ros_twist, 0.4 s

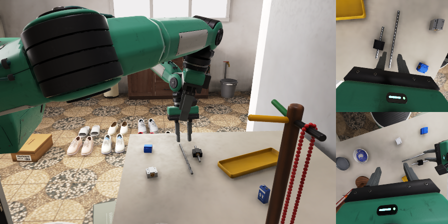R 594 -184 251, -21 5 -98, 19 98 1, 66. L 642 5 63, 0 -26 -96, -100 1 -1, 31. Camera 451 -794 500, 15 92 -37, 99 -16 0

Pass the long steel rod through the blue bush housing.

right_twist: {linear: {x: -0.002, y: 0.002, z: 0.002}, angular: {x: 0.00, y: 0.00, z: 0.00}}
right_gripper: {position: 0.066}
left_twist: {linear: {x: -0.003, y: -0.001, z: -0.007}, angular: {x: 0.00, y: 0.00, z: 0.00}}
left_gripper: {position: 0.031}
